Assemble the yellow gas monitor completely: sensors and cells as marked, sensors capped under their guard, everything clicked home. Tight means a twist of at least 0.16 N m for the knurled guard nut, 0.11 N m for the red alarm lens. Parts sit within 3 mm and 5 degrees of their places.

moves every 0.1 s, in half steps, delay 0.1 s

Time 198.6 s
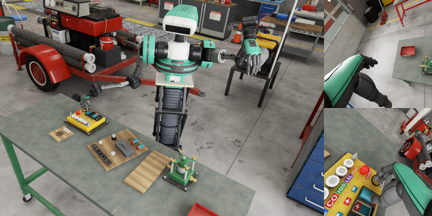C533 R380755621499600496416501554034t516522625i524571625m506571625r490540566l479539560e460719671 L610616528499600500488500599096t515512623i521394624m504394625r487393622l472396602e634630603

R505480497502496504500t503487499i500514500m500514500
R525478480502490504500t499487500m500510500
R551484463503484501500t497493499
R567490448502476499500e507500517
R579496439500472500500e498494526
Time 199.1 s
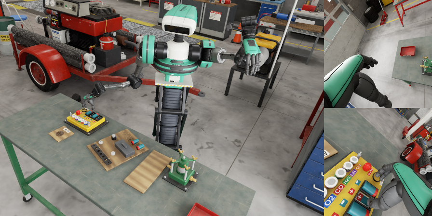C533 R388751614498600498410499544060t516509624i524584625m506584625r490540566l479539560e462720673 L610616528500600500488500599096t515512623i521394624m504394625r487393622l472396602e634630603

R582500437500470500500t499500500e503498519
R582502437500468500500e512502505
R583504435502468499500e514504497
R583502435502470499500e511504492
R583502435499470498500e509504488
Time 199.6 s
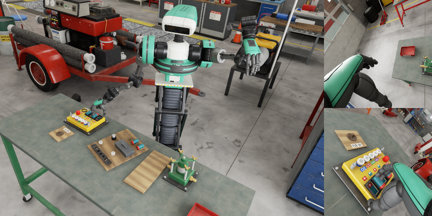C533 R411752598498600499402498517060t515509624i524584625m506584625r490540566l479539560e464720674 L610616528500600500488500599096t515512623i521394624m504394625r487393622l472396602e634629603

R584506436499470498500
R584506436500470500500
R582506437500470500500
R582506437499470498500
R584508436501470497500e504504470
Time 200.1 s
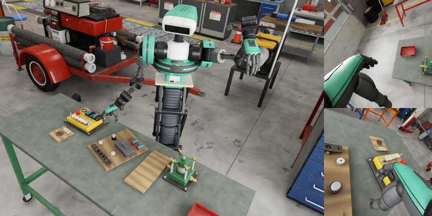C533 R433753581498600498401498490060t515509624i524584625m506584625r490540566l479539560e468721669 L610616528500600500488500599096t515512623i521394624m504394625r487393622l472396602e634630603

R583508435502470499500e491502466
R581508436500470500500e492500464
R582508437499470498500e500502462
R582510437499470498500e500500457
R582512437499470498500e505500454
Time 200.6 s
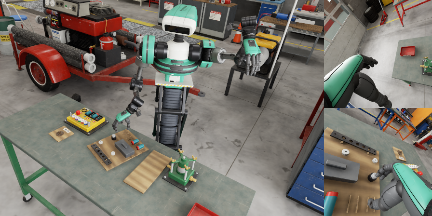C533 R454756566499600499406498465060t515509624i524584625m506584625r490540566l479539560e467722661 L610616528500600500488500599096t515512623i521394624m504394625r487393622l472396602e634630603

R582510437500470500500
R584512436501468497500e511496449
R582514437501470497500e498492446
R571516446499474498500e501492452
R558516455499478498500e509494461
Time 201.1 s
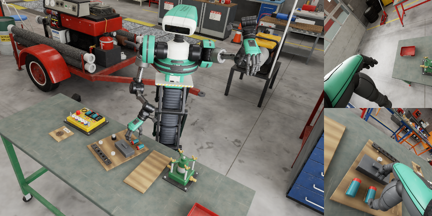C533 R477760548499600500421499439060t515509624i524584625m506584625r490540566l479539560e469721644 L610616528500600500488500599096t515512623i521394624m504394625r487393622l472396602e634630603

R542514468499484498500e503492471
R526512481499490498500e498494480
R511508492
hold
R500500500500500500500
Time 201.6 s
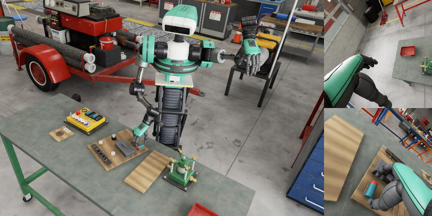C533 R484762543500600500426500433060t515509624i524584625m506584625r490540566l479539560e470719640 L610616528500600500488500599096t515512623i521394624m504394625r487393622l472396602e634630603

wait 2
R497506504500504500500
R496514505500508500500
R497522504
R498526501t500503500i500497500m500497500
R500524500t500509500i500491500m500492500
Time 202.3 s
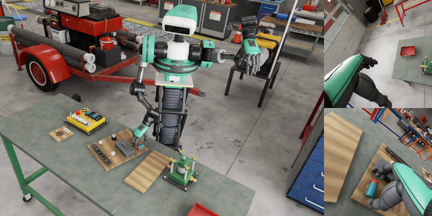C533 R483766544500600500424500436060t515509624i524584625m506584625r490540566l479539560e471720640 L610616528500600500488500599096t515512623i521394624m504394625r487393622l472396602e634630603

R500514500t500512500i500488500m500488500
R501506502t500501500i500499500m500499500
Rt500505499i500499499m500498499l500500499
Rt501514498i499495499m500495498r500500497l500500497
R500500500t501521496i499490499m500490497l501500497
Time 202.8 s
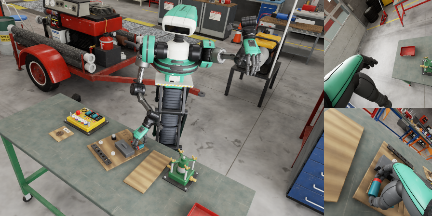C533 R483769544500600500424500435048t515516624i524579625m506578625r490540566l479539559e471720640 L610616528500600500488500599096t515512623i521394624m504394625r487393622l472396602e634630603

Rr500500497
Rt501521496i499488499m500489498r500500497l501501497
R500498500i499488498
R500488500r500500497
R496474502r500500497l500500498
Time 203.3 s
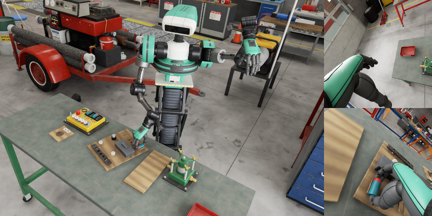C533 R483769544500600500424499435044t515518624i524577625m506576625r490540561l479540555e471720640 L610616528500600500488500599096t515512623i521394624m504394625r487393622l472396602e634630603

R483462511
R468454524500498500500r500501498l500500498
R449456541500494500500
R433464552500492500500
R423472560500492500500r500501499l500501499e431488567
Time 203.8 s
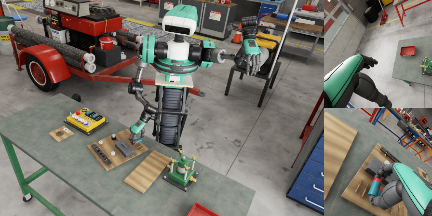C533 R475759550499600500426499433044t515518624i524576625m506576625r490540558l479540552e462720649 L610616528500600500488500599096t515512623i521394624m504394625r487393622l472396602e634630603

R421478561500492500500
R421482561500492500500
R421486561502492499500r499501499l500501499
R421488561502492499500
R421488563501492502500
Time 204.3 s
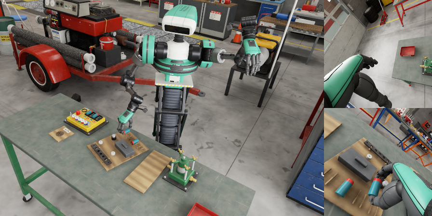C533 R454754566500600500431500428044t515518624i524576625m506576625r490541557l478541551e445713669 L610616528500600500488500599096t515512623i521394624m504394625r487393622l472396602e634630603

R421490563501492502500t502522495r500502499
R420492562500492500500
R420494562500492500500e467444574
R421496563500492500500
R422496562501492502500
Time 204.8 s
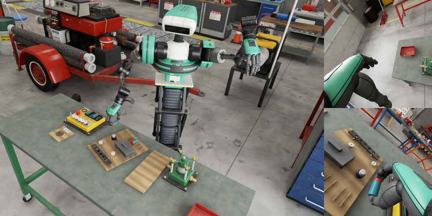C533 R433751582500600499437500422044t515518624i524576625m506576625r490543556l478542551e436699689 L610616528500600500488500599096t515512623i521394624m504394625r487393622l472396602e634630603

R422498562501492502500
R421500563500492500500
R421504561500492500500e520476550
R431506553501492502500e536502537
R443508547501494502500e538514525
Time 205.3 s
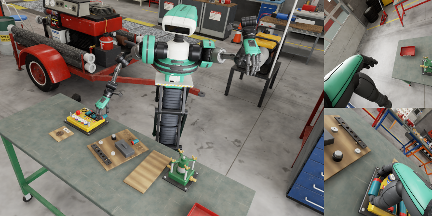C533 R412752598500600500443500418044t515518624i524576625m506576625r490543556l478542551e439691703 L610616528500600500488500599096t515512623i521394624m504394625r487393622l472396602e634630603

R460512535e530514513
R476512522500498500500e519510506
R489508508e507506501
Re502502499
hold
